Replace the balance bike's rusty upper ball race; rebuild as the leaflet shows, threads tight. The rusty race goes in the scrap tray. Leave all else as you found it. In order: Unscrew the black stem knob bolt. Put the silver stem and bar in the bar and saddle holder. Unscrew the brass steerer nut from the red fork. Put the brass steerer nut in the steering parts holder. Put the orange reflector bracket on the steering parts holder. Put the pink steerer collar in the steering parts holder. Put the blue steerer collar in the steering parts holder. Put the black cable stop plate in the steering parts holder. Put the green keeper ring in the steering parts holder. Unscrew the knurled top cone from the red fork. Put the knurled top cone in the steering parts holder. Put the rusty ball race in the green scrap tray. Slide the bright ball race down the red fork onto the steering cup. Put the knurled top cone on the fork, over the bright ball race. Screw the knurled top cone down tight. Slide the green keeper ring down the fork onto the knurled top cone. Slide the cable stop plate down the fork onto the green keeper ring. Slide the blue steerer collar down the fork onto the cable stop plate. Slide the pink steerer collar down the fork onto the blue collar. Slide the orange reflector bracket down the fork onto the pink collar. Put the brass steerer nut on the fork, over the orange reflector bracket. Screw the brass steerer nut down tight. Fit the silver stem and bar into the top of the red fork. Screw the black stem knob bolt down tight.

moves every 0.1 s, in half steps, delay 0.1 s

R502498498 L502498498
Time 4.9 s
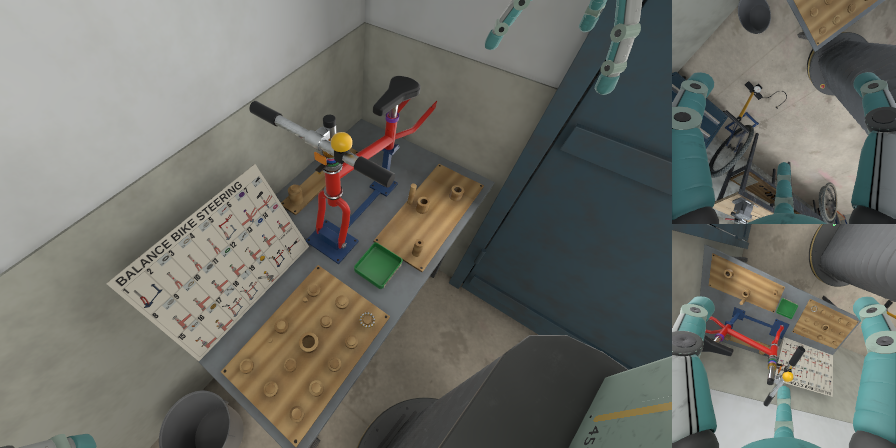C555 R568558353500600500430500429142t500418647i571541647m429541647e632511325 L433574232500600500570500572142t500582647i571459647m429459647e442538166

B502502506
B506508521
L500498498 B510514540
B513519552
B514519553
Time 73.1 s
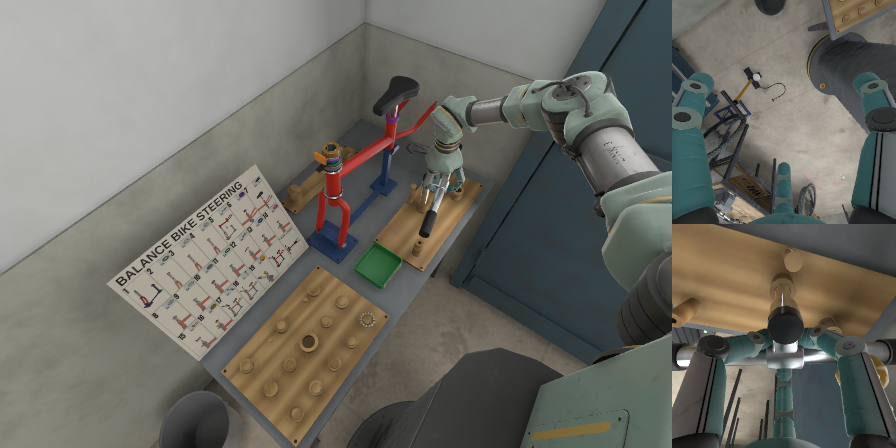C555 R566688407509600499582494557029t500481645i517510645m476514645e595588360 L423574206500600500556500583142t500582647i571459647m429459647e443538142

R507504493503500506500t498522488
R503504494503500504500t498522488
R503506496t498522488
R501506496t498522488
R502506498t498522488
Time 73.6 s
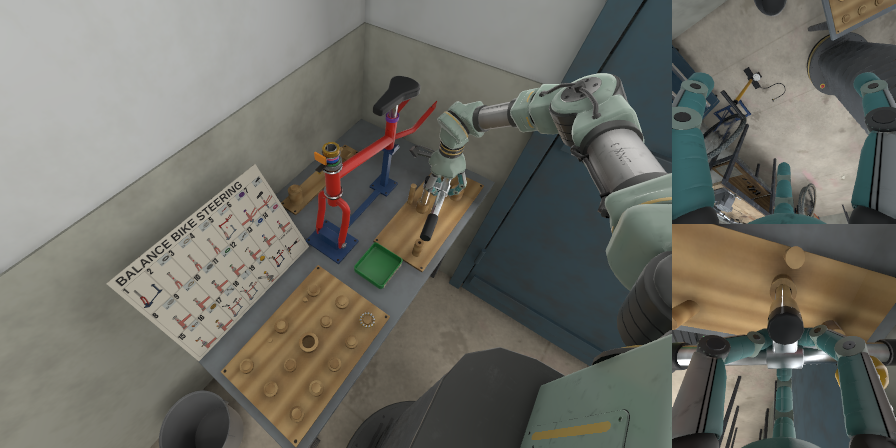C555 R567690406505600501582496557029t500481645i517510645m476514645e598589359 L423574206500600500556500583142t500582647i571459647m429459647e443538142

R499506496t498522488
R499506496t498522488
R499506496t498522488
R502504498t498522488
R502504498t498522488
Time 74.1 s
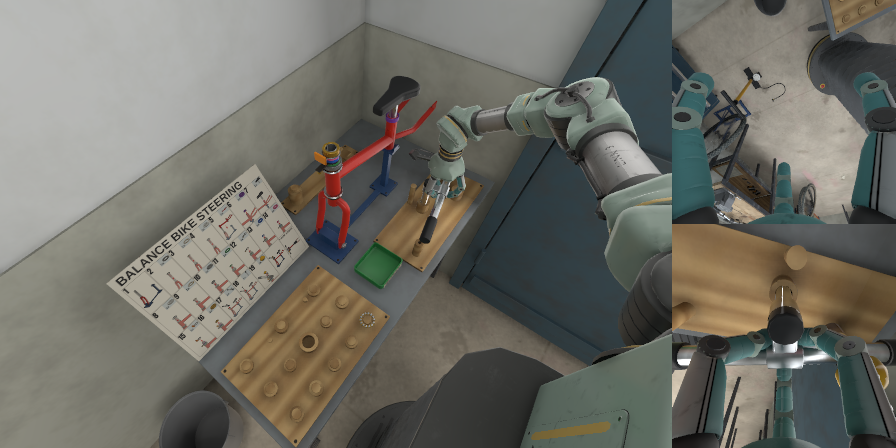C555 R567693406505600501582496557029t500481645i517510645m476514645e596591359 L423574206500600500556500583142t500582647i571459647m429459647e443538142

R501506496t498522488
Rt498522488m545475459
Rt498522488
Rt498522488
Rt498522488
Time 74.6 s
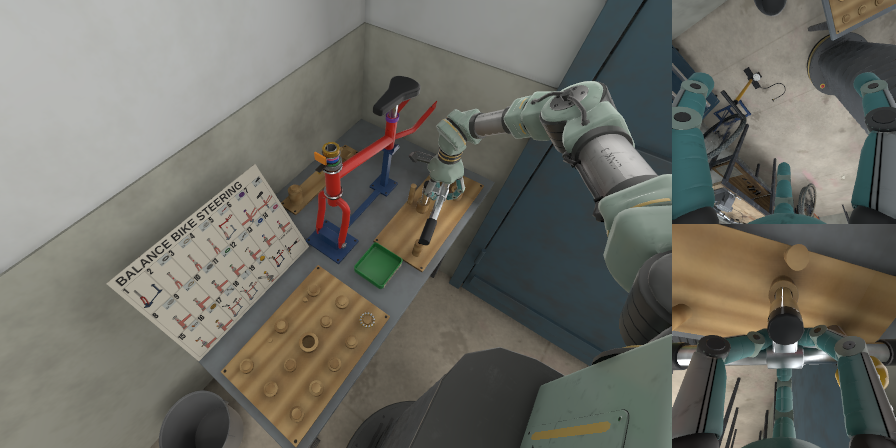C555 R567695406505600501582496557029t500481645i517510645m476514645e595592359 L423574206500600500556500583142t500582647i571459647m429459647e443538142

Rt498522488
Rt498521488i464490477m544476461
R500498498t499511495i483494492m525486486
Rt500499500i500500501m500500501
Rt500498500i501501500m499500500
R499498496t500497500i502502500m499501500
Rt500497500i503502499m499501499
Rt500489501i510506500m494503500
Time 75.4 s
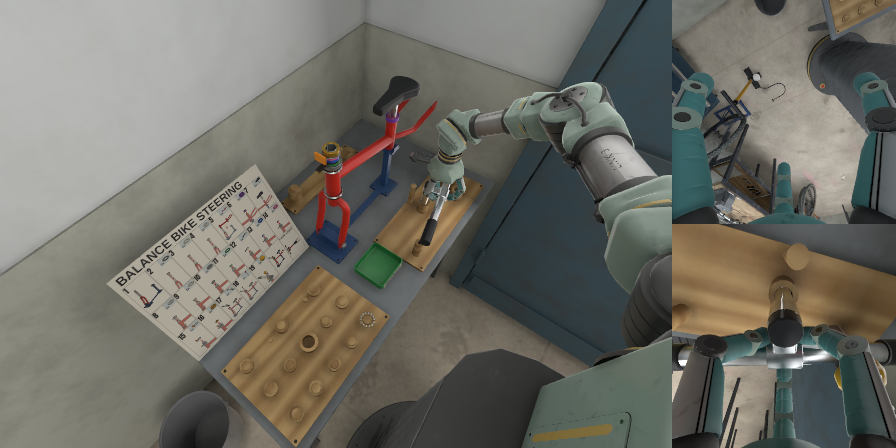C555 R568695406505600501582495557036t500478645i520512646m472516647e595592359 L423574206500600500556500583142t500582647i571459647m429459647e443538142

Rt500489501i511506501m493504500
Rt500491501i508505501m493503500
Ri504502501m499500500
Rm503498500
R502488498t500499500
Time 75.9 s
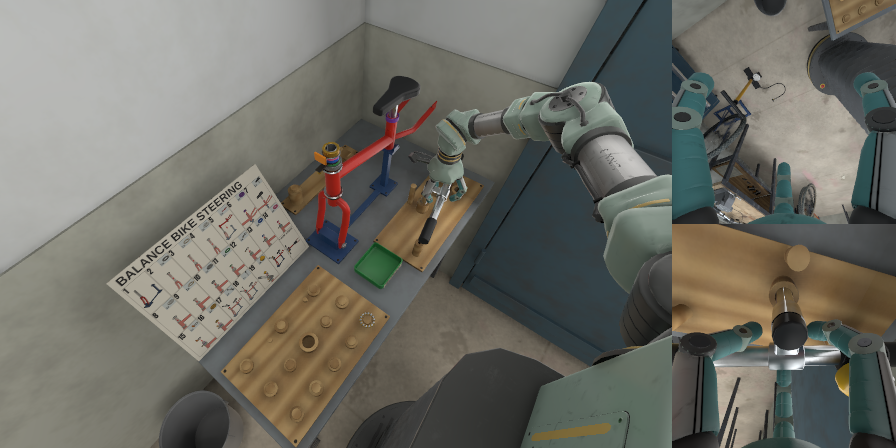C555 R567695406505600501582495557056t500466646i530517646m466520646e595592359 L423574206500600500556500583142t500582647i571459647m429459647e443538142

R502476498500500502500
R502458498
R502444498499500504500
R502434498499500504500
R501432496499500506500
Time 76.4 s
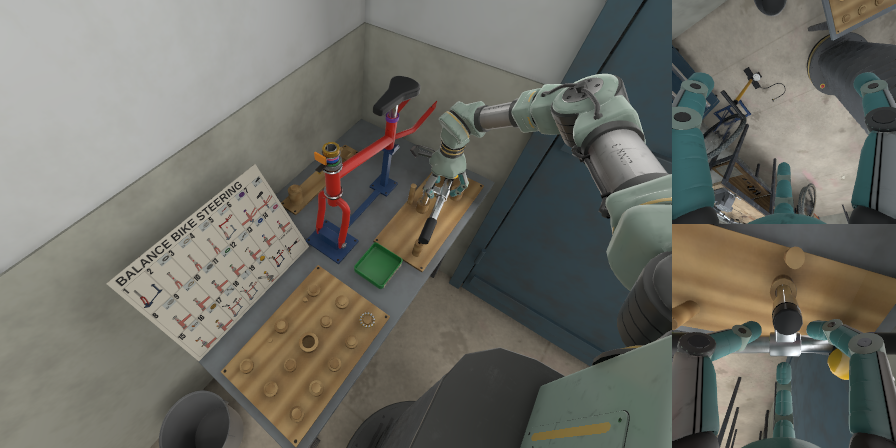C555 R567689406503600501582497557054t500465646i530517647m469518646e598589359 L423574206500600500556500583142t500582647i571459647m429459647e443538142

R494432489
R485438480499500504500
R466446460
R447456438
R431462419
